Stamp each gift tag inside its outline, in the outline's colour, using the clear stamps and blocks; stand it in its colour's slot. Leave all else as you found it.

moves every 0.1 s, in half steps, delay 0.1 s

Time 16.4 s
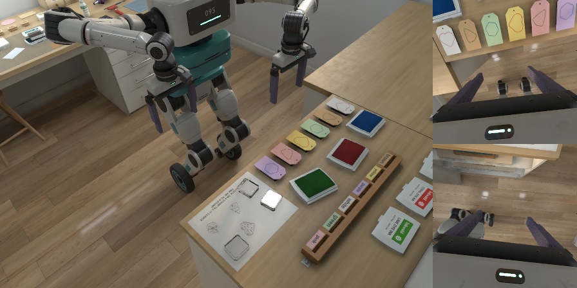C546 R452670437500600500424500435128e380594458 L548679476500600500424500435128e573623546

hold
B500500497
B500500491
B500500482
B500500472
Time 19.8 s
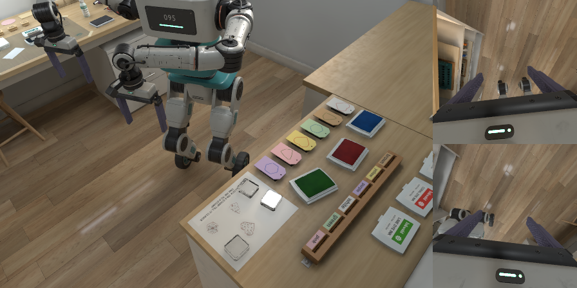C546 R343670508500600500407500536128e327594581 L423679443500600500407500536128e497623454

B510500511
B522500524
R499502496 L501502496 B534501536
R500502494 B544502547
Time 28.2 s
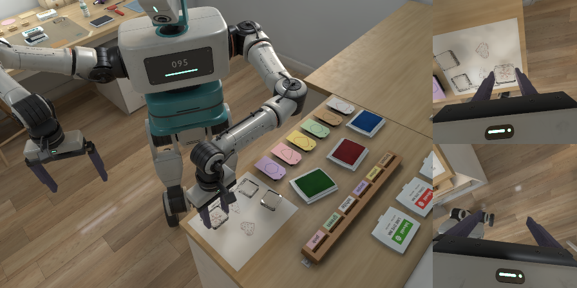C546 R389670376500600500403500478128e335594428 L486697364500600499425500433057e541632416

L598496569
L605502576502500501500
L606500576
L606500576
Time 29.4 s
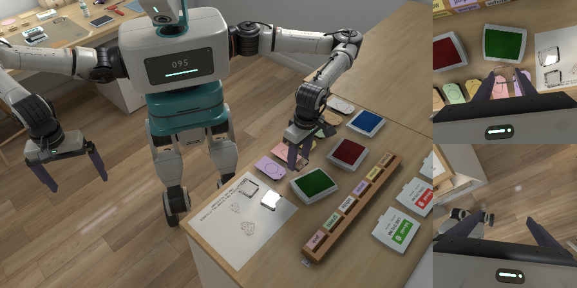C546 R389670377500600500403500478128e335594428 L554697412499600500426499433057e590631479

L605500574
L603500573
L603500573
L605500574
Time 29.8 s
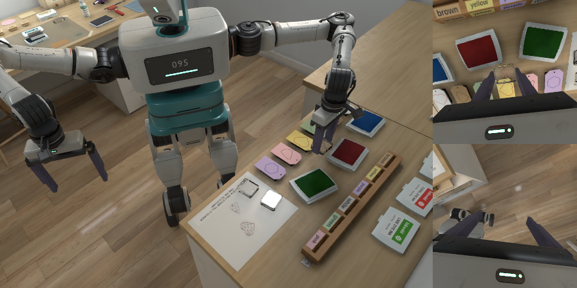C546 R389670377500600500403500478128e335594428 L580697431499600500426499433057e590628503

L605500574
L604498571
L606498572e480494556
L605500574e481498548
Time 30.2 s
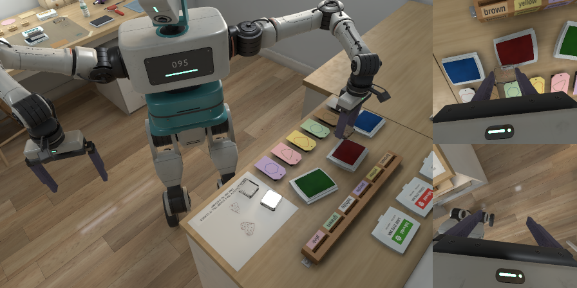C546 R389670377500600500403500478128e335594428 L603697447499600500426499433057e585626518

L601502572e482496538
L590506564e489498524
L571510551
L544514531
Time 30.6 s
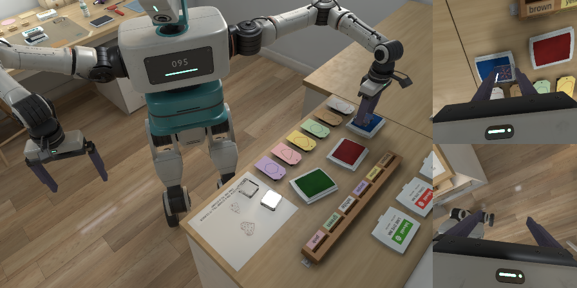C546 R389670377500600500403500478128e335593428 L619698459499600500426499433057e582625524

L522514514
hold
L502502501
hold
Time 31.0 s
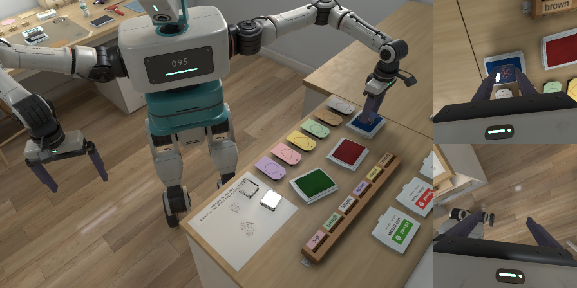C546 R389670377500600500403500478128e335593428 L622700461500600500426500433057e582625524

hold
L500502500500498500500
L500506500
L500512500
L499514502
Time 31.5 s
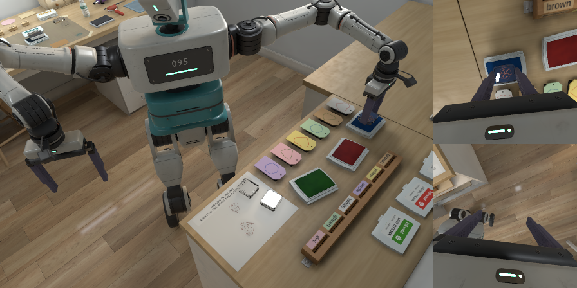C546 R389670377500600500403500478128e335593428 L622702461500600500426500432057e582625524

L499512502
L500508500
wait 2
L500498500
L497486501
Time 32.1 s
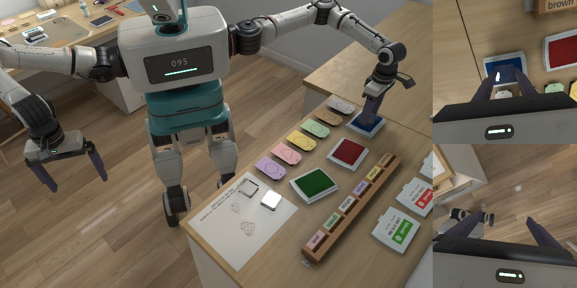C546 R388670377500600500403500478128e335593428 L622702461500600500426500432057e582625524

L485470499
L465460496
L433468491500498500500
L405482487e484500528
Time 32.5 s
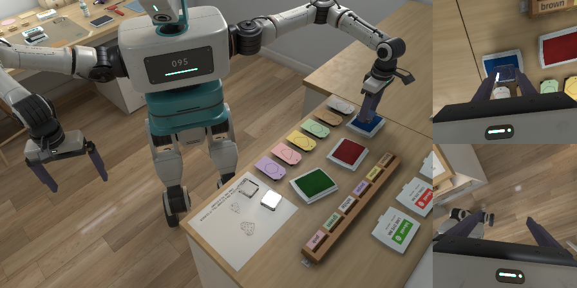C546 R389670377500600500403500478128e335593428 L614696460501600500427500432057e581624527

L386494485499498502500e484500526
L376498485499496502500e489504519
L376502483
L386508485501498503500
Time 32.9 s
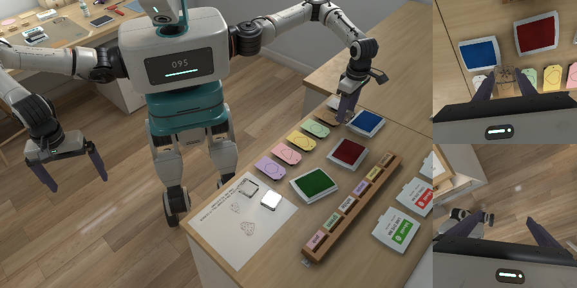C546 R389670377500600500403500478128e335593428 L592694457501600500428501430057e578625531

L410520489501498504500
L441526494
L469528497499498502500
L490522499
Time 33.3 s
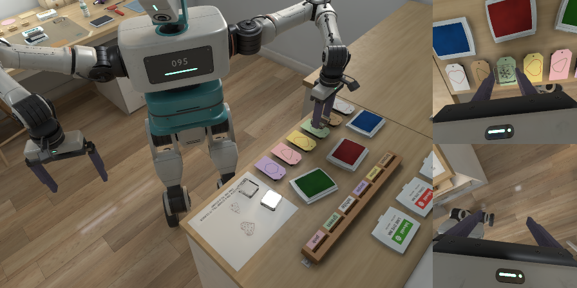C546 R389670377500600500403500478128e335593428 L575700455500600500429500429057e579624530

L498512499
hold
hold
L502502501
L502504501
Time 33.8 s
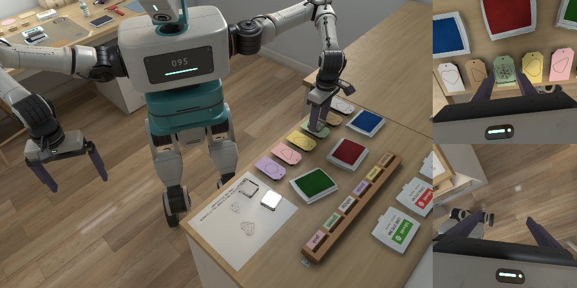C546 R389670377500600500403500478128e335593428 L575701455500600500429500429057e579624530

L502508501
L502510501
L500512500
L500512500
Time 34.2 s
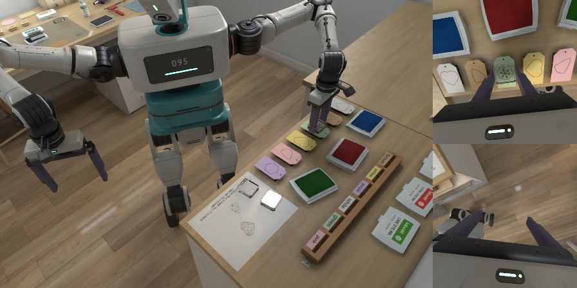C546 R389670377500600500403500478128e335593428 L575703455500600500429500429057e579623529

L500510500
L500512500
hold
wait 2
L500500500
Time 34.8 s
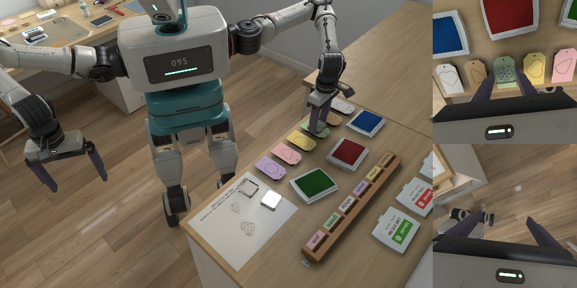C546 R388670377500600500403500478128e335593428 L575704455500600500430500429057e579623529

L502486501e497508501
L513468500e495506507
L530456504500502500500e494506511
L565466508500504500500
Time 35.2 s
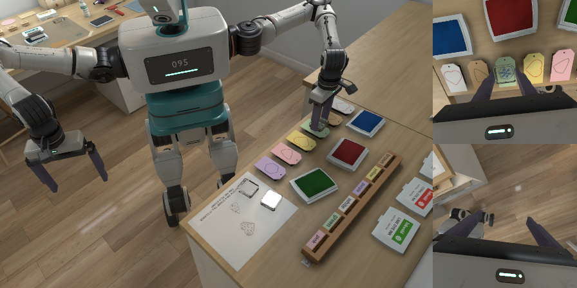C546 R388670377500600500403500478128e335594428 L578698455500600500429500430057e578625531

L598484512500506500500
L618496515500506500500
L626500515501506498500e510506484
L624502515501506498500
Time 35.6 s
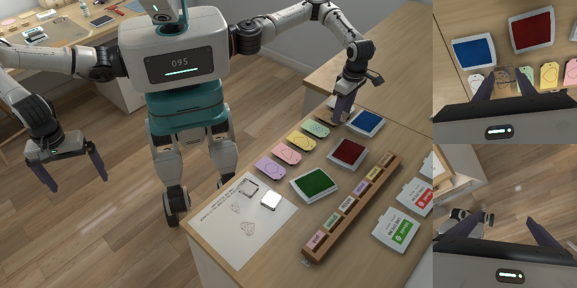C546 R389670377500600500403500478128e335594428 L605696459499600500426499433057e579625530

L616506514501506498500
L588516510499506496500
L555528507
L526530503
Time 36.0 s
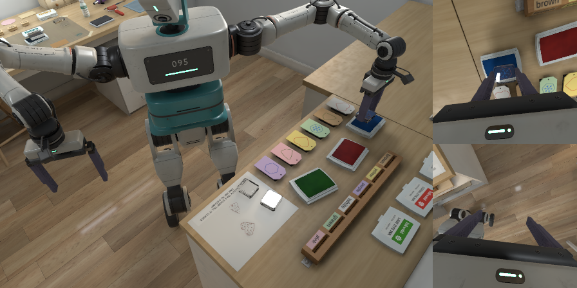C546 R389670377500600500403500478128e335594428 L622700461500600500424500436057e582625525

L508524501
L500516500
L499510497
hold
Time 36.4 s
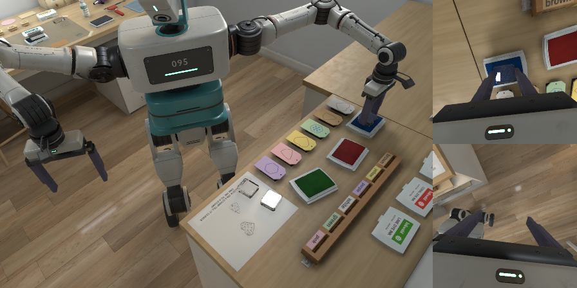C546 R388670377500600500403500478128e335594428 L622702461501600500424500436057e582625524

hold
L498498499
L496486499
L486468493
L468460482500502500500
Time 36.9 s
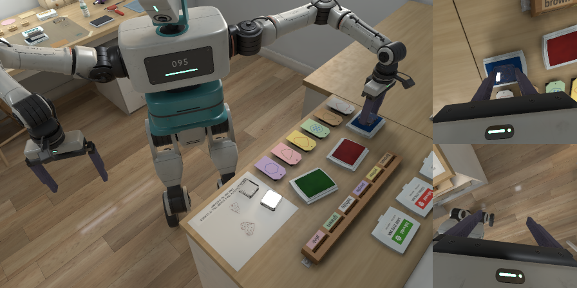C546 R389670377500600500403500478128e335594428 L622700461501600500424500436057e582625525

L439470468502504501500
L412484454501506503500e505506491
L395494443499506502500e509506482
L386498438499506502500e514506473
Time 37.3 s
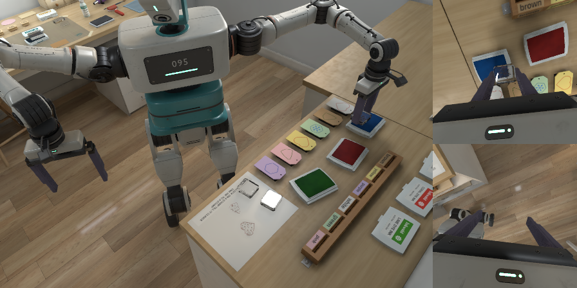C546 R389670377500600500403500478128e335594428 L604695451501600500421500438057e583625523

L384500437499506502500e519506460
L384500437499506502500e523508447
L384500437499508502500
L384500437499508502500
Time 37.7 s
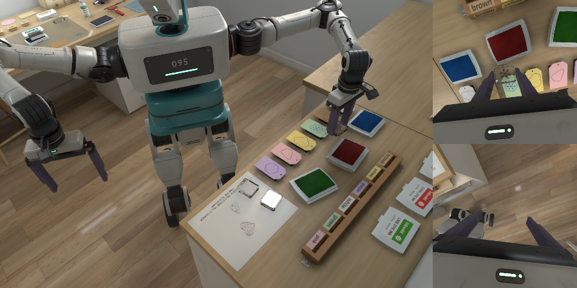C546 R389670377500600500403500478128e335593428 L579695437501600500418501442057e587627512

L384500439499506502500
L384500437499506502500
L384500437499506502500
L386500438499506502500
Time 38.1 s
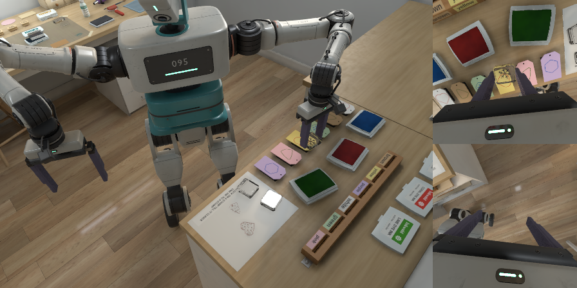C546 R389670377500600500403500478128e335593428 L556695425501600500416500446057e591629489

L388502439499506502500
L397506444499506502500e476510379
L421516459499506502500e475508410
L448526473e480510444
